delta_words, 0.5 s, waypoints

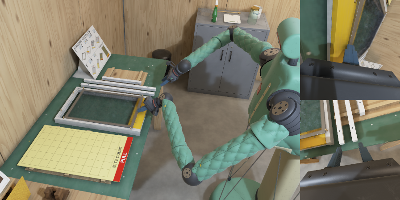R 110 1131 1635, -66 74 14, 20 0 98, 48. L -49 1190 1394, -80 58 16, -56 -82 12, 0. Base. Camera 1244, 1 62 78, 100 -2 0

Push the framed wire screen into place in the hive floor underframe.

R right 0 tipaway 0 L left 36 away 7 B500500500
